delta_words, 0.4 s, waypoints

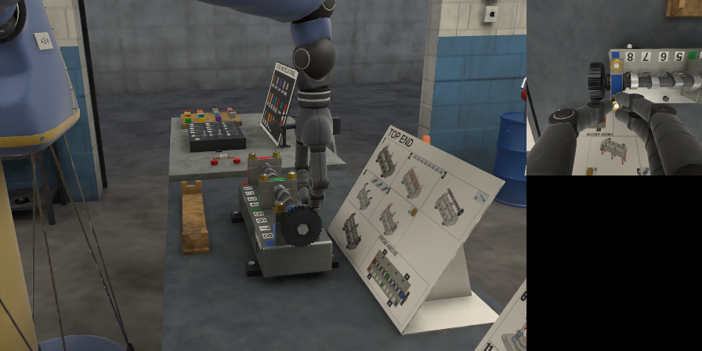R 92 331 868, 1 100 0, -10 0 99, 2, tips 0 -13 175, 15 10 177, -15 12 177. Base. Camera 513, -1 31 95, 100 2 0

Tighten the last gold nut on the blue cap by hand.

R left 3 away 1 tipaway 1 cw 44 close 2t500504499i500499500m500499500 B500500500
